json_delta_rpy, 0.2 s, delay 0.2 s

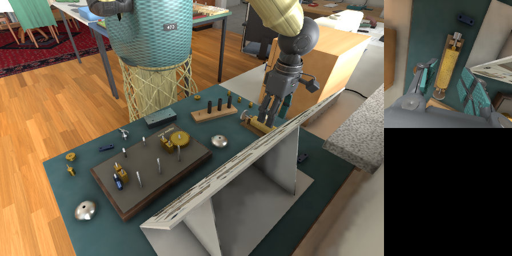R 739 96 84, -1 0 -100, 20 -98 0, 56. Base. Camera 1069 -358 470, -67 35 -65, 47 88 -1

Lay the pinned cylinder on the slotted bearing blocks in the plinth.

{"arm": {"position": {"x": -0.4, "y": 0.2, "z": -1.4}}}
